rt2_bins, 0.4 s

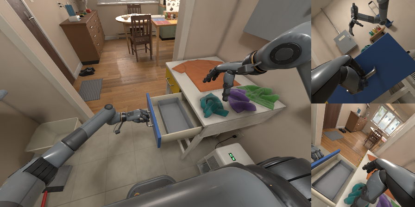R 383 -340 1015, 0 0 -100, 100 0 0, 96, tips 17 -13 122, 29 106 123, 6 107 125, -18 107 121. L 503 -55 700, -3 -69 -72, 3 72 -69, 0, tips 17 -37 122, 24 -53 125, 6 -53 124, -13 -54 121. Base. Head -14 49. Camera 126 -21 1293, 64 -16 -75, -25 -97 0

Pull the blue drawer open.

0 128 128 128 128 128 128 0 128 128 128 128 128 128 128 128 128 128 128 128 127 151 127 128 128 128 255 128 128 128 128 128 128 128 128 128 128 128 128 128 128 128 128 128
